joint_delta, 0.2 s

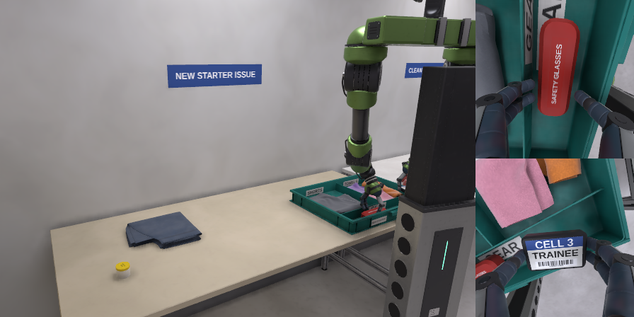R joints 35 12 77 36 -106 67, 462 -415 126, 0 0 -100, -14 -99 0, 86, tips 0 -51 145, 12 52 146, -12 52 147. L joints -41 21 52 34 -95 50, 387 -131 63, 2 -6 -100, -97 -25 0, 60, tips 0 39 144, 12 -38 146, -12 -38 146. Torso joints 836. Base. Camera -1005 998 815, 92 -27 -28, -28 -96 0

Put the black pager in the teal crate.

R500499502500499500485t500524498i500479499m500480500 L501476564508472516514t500509500i500498500m500494500 B500500500
